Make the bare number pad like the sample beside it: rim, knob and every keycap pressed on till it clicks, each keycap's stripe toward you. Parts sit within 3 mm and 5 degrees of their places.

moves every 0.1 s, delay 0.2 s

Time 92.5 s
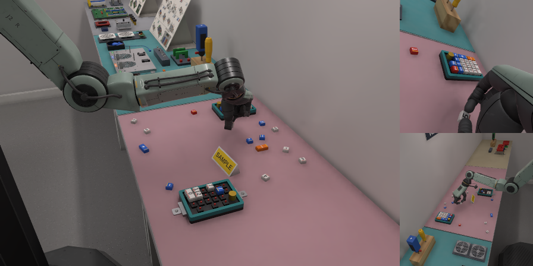C533 R520639472502600503548496588004t522539629i524570631m508553577r487550568e424588430

R488501461500538500500
R487501461499538500500
R488501462499537500500
R489501463499536500500
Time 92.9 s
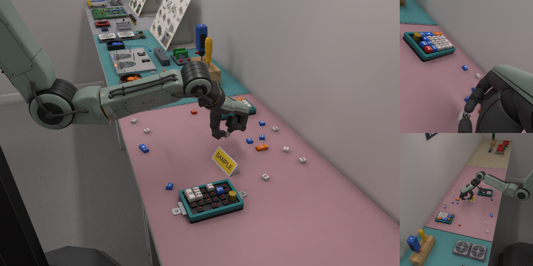C533 R514639455503600502588496548004t522539629i524570631m508554576r487552567e404596427

R489501464499535501500
R489501464499535501500
R489501464499535500500
R489501463498536500500
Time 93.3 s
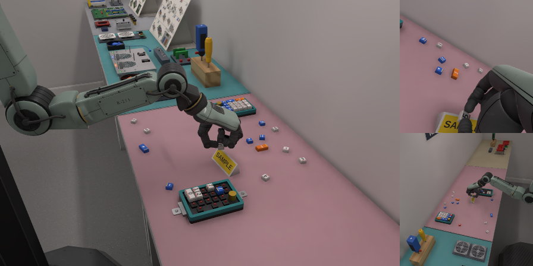C533 R509639439503600501600497495004t522539629i524570631m508554576r487552567e393598426

R488501461498538501500
R489500459499540501500
R488501457499542501500
R488503458498541501500
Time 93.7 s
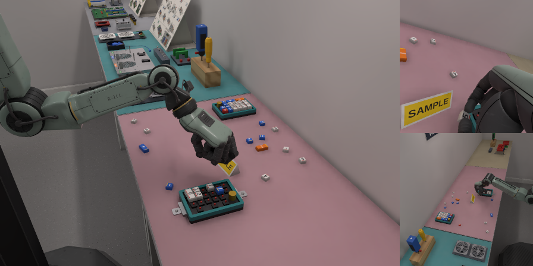C533 R503639422503600500581497441004t522539629i524570631m508554576r487552567e390599426

R489508462498537501500
R492510470499529501500
R494509480499520501500
R497506488499512501500
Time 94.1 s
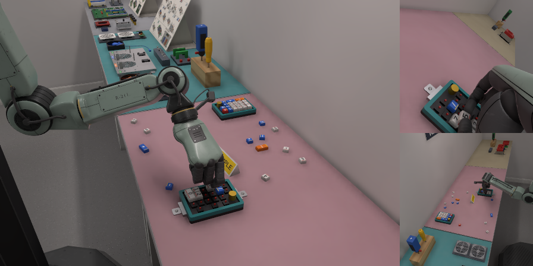C533 R498642405502600498538497408004t522539629i524570631m508554576r487552567e396598426

R499503495499505501500
hold
hold
hold
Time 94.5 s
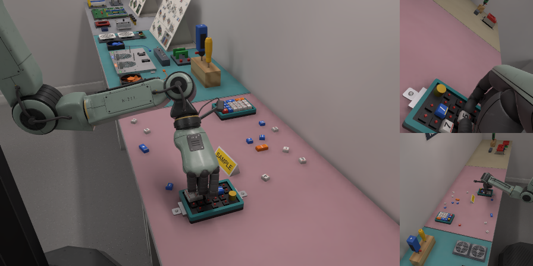C533 R497643402501600497528497404004t522539629i524570631m508554576r487552567e399597426

R500501501500499500500
R500502501500498500500
R500504501
R500506500
R500506500
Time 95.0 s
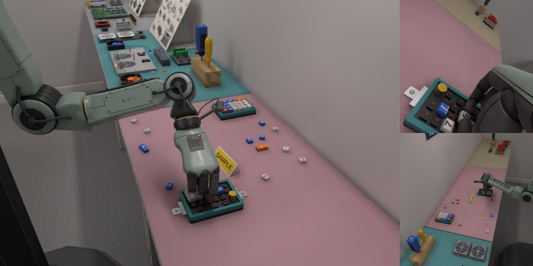C533 R497644402501600497530497405004t522539629i524570631m508554576r487552567e398597426

R500505500
hold
hold
hold
